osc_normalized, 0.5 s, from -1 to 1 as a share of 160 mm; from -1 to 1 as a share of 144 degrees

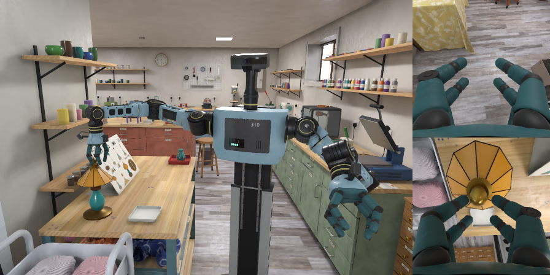R 271 -659 1068, 0 0 -100, -97 -23 0, 33, tips 19 -26 130, 19 23 131, -19 22 130, -19 -22 131. L 597 348 1110, 80 14 -58, 17 -98 0, 41, tips 18 29 131, 19 -29 131, -19 -29 131, -19 29 131. Base. Camera 1234 209 1441, -92 -32 -21, -33 94 1

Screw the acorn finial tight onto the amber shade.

[-0.073, -0.093, 0.000, 0.000, -0.003, 0.391, 0.44, 0.000, 0.000, 0.000, 0.000, 0.000, 0.000, 0.000, 0.000, 0.000, 0.000, 0.000, 0.000, 0.000, 0.002, -0.001, 0.000, 0.000, 0.000, 0.26, 0.000, 0.000, 0.000, 0.000, 0.000, 0.000, 0.000, 0.000, 0.000, 0.000, 0.000, 0.000, 0.000, 0.000, 0.000]
